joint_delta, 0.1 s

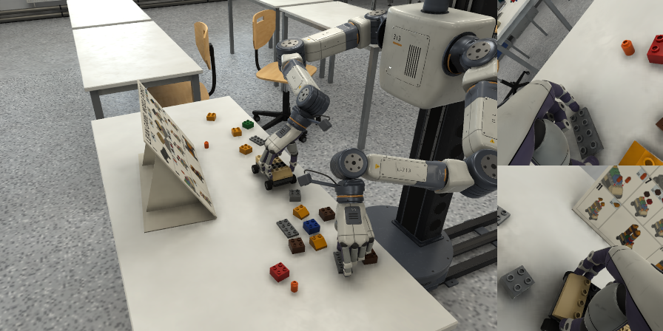R joints 80 6 -93 82 44 -78 83, 604 76 813, 0 0 -100, 100 -2 0, 57, tips 15 10 124, 24 82 125, 7 83 125, -10 43 56, -22 41 51. L joints 44 41 -40 83 18 -98 85, 616 420 771, 0 0 -100, -39 -92 0, 44, tips 13 -6 120, 15 -87 121, 6 -44 74, -10 -40 66, -22 -39 60. Torso joints 599. Base. Camera 1066 959 1455, -32 -78 -53, -92 39 -2

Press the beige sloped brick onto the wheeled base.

R488497490487492514502485t503536492i498481497m499482496r500500500l501499501 L502497498494498503499501t502500500i500500500m500500500r500500500l500500500 B500500500
